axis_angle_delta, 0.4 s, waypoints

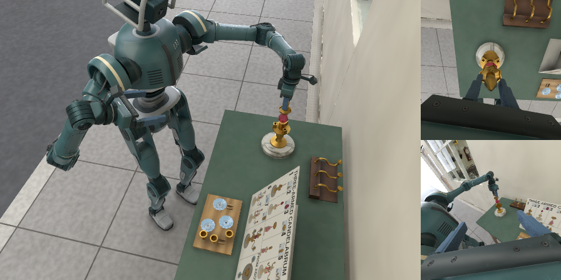R 369 -258 566, 17 91 -37, 98 -21 -7, 110. L 509 301 276, 1 -1 -100, 36 -93 1, 36. Base. Camera 1006 -660 1254, -46 47 -76, 73 69 -2

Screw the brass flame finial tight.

right position: 0.0 0.0 0.0
left position: 0.0 -0.1 0.0; rotation: 0.00 0.01 1.00 51.4
base: 0.0 0.0 0.0
